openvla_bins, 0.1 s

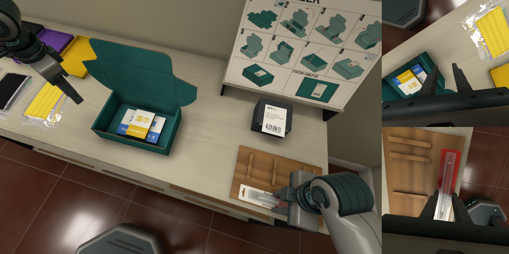R 270 237 558, 0 44 90, -29 86 -42, 37. L -379 -101 578, -1 44 90, -79 -56 27, 39. Base. Camera 629, 0 -44 -90

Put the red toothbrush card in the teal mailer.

128 128 128 128 128 128 68 128 128 128 128 128 128 77 128 128 128
